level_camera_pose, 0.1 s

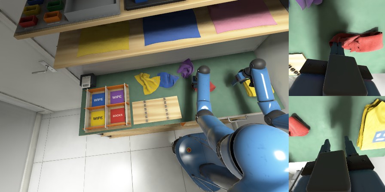R 592 946 469, 0 100 0, 98 0 20, 49. L 307 1005 484, 0 100 0, 99 0 -15, 3. Base. Camera 1044, -10 92 38, 99 11 0
R648737367500600500598500520049 L577751371500600500599500485003 B500500500

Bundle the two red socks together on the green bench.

L579748371497600500599503487000
